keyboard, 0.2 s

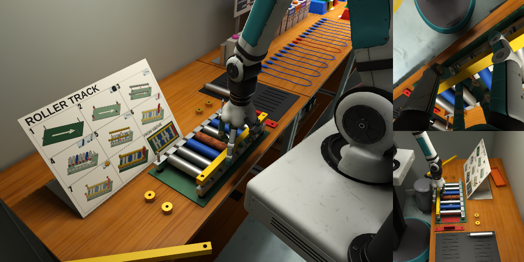R 117 582 669, 0 100 0, -79 0 61, 15, tips 0 -16 146, 89 -29 145, 8 13 145, -7 13 146, -89 -29 145. Base. Camera 662, -1 63 78, 100 1 0

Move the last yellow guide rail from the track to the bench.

> r7 s1 k1
